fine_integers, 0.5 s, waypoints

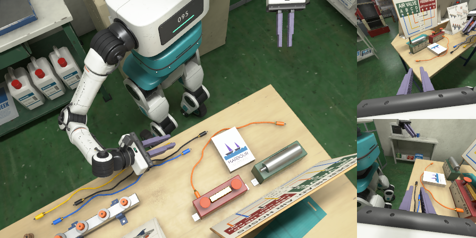R 351 -289 139, 16 82 -55, 97 -22 -5, 24. L 402 267 199, 59 -59 -55, -71 -70 0, 24. Base. Camera 689 -481 1136, -34 25 -91, 70 71 -7
35104,-28895,13929,-18349,-14259,-9361,2350,40185,26650,19901,22946,-9594,12390,2396,0,0,0

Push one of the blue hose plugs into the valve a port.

36307,-30911,6883,-19576,-14531,-9367,2350,40187,26646,19897,22951,-9595,12389,2396,-2,-3,-3
